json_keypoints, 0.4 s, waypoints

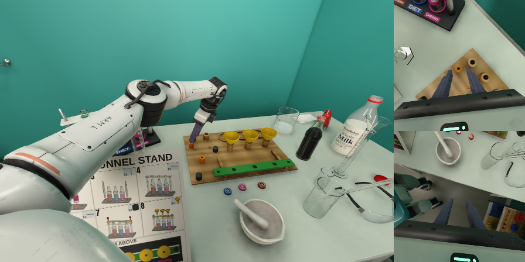R 377 -190 197, 12 17 -98, 81 -59 0, 42. L 620 414 77, -8 33 -94, 97 23 0, 44. Base. Head 36 35. Camera 141 52 528, 66 48 -57, 59 -81 0
{"right": {"points": [362.9, -210.1, 314.3, 351.9, -172.0, 196.9, 402.3, -208.5, 196.8]}, "left": {"points": [629.0, 374.4, 189.5, 650.9, 421.1, 76.5, 588.5, 406.2, 76.5]}, "base": [0.0, 0.0, 0.000], "head": [0.629, 0.612]}

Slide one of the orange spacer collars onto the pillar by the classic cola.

{"right": {"points": [362.9, -210.0, 314.3, 351.9, -171.9, 196.9, 402.4, -208.4, 196.8]}, "left": {"points": [624.1, 389.3, 142.8, 645.7, 436.5, 29.9, 583.2, 421.9, 30.1]}, "base": [-0.2, 0.0, 0.000]}
